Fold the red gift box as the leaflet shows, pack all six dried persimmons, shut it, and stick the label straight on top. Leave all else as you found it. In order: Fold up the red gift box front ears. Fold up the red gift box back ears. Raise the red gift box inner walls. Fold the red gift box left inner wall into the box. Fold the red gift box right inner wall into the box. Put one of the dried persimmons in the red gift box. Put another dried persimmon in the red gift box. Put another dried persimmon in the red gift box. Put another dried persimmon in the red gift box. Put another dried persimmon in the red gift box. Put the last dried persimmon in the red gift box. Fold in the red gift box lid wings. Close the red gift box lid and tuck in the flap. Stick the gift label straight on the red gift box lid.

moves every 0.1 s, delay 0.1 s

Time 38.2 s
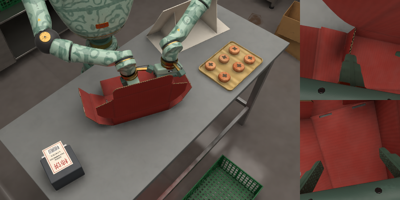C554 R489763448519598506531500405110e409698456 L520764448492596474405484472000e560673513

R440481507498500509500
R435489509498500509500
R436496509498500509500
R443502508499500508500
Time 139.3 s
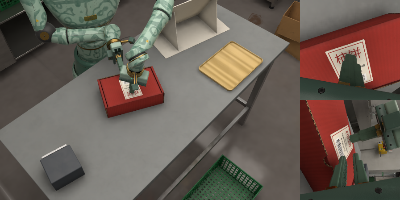C554 R473757468530525408508403476022e387734510 L484761448487599503403486521000e520683507

R457488488500501500500e458500486 L494505518
R454486485503502500540e457498489 L497510508
R453485483506504501540e459497493 L499510503
R454483483510506502528e465496496 L500506501
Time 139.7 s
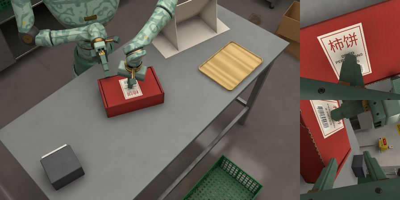C554 R455752463529528408508404473062e370735506 L482763454486599503403486521000e525683510

R454483483513507503500e470496500 L500504501
R456482482514508504500e475497502 L500500501
R457482482514508504500e481497503 L499494503
R462484485513507503500e486498503 L497491511
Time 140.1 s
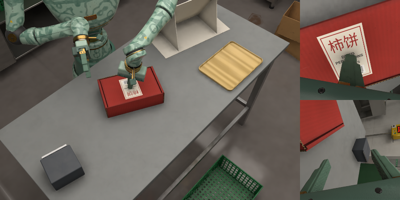C554 R436744456518546413509411455080e356733505 L482763454486599503403486521000e525684510

R469487489511506502500 L493490522
R480491494507504502500 L492497526
R491496497 L495505517
L498510507
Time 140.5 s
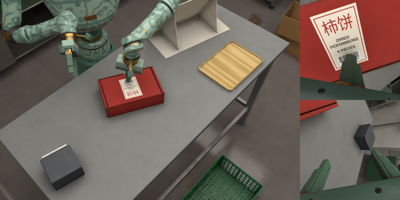C554 R425739452512557419508418443080e351732506 L479761462487599502403486521000e529681513

L499510502
L499507501
hold
hold
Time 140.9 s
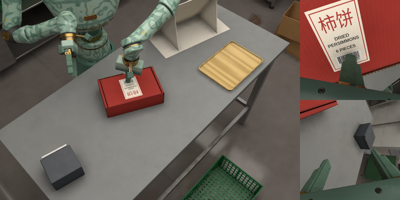C554 R425740452511557419508418443080e351732506 L479764463486599502403486521000e529683514

hold
hold
L500490501
L501476502500500500540
L511464505498499499540
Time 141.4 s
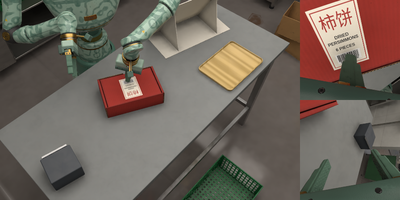C554 R425740451511557419508418443080e352732506 L479761463486599503403486521003e530683514

L522460510497497498540
L534463516495495497540
L542468520493494497500
L547471523493494497500
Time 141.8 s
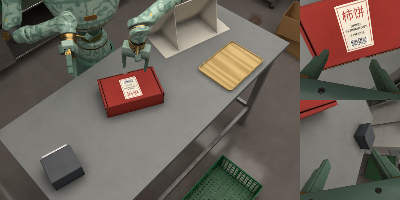C554 R425740451511557419508418443080e352732506 L489746468490599496402491517080e540673520

L547472523493494496500e533479544
L546473522493494496500
L543475520493494496500
L536479517495495497500
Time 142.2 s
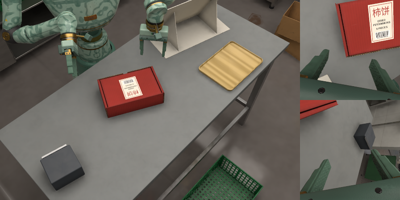C554 R425740451511557419508418443080e352732506 L508735477495599484400497509080e554665538

L527484513497496497500
L515491507
L505497502499499499500
hold
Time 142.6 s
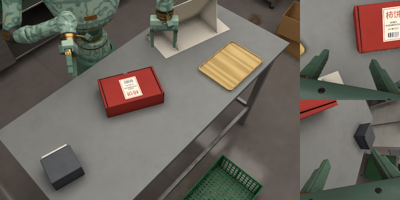C554 R425740452511557419508418443080e352732506 L518729481499598479400500504080e559662550

L500500500500500500500
hold
hold
hold
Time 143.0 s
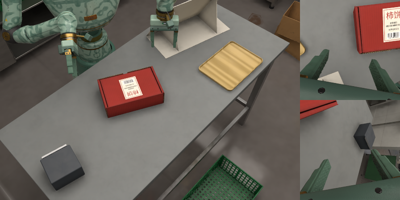C554 R425740451511557419508418443080e352732506 L518729481499598479400500504080e559662551

hold
hold
hold
hold
